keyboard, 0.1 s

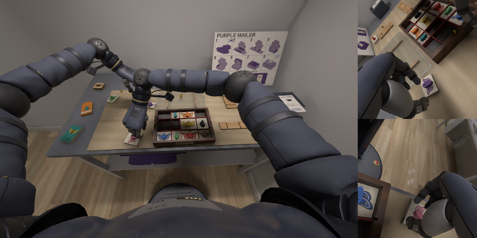R -160 451 254, -14 99 3, -27 0 -96, 14, tips 15 26 124, 15 68 125, 7 43 74, -10 40 66, -21 39 60. L -206 409 451, 0 100 1, -98 0 17, 14, tips 15 -26 124, 15 -68 125, 6 -44 74, -10 -40 66, -22 -39 59. Base. Camera 524, 0 81 58, 100 0 0

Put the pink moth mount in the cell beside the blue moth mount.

R> a13 f4 s1 L> a4 f1 w1 x1
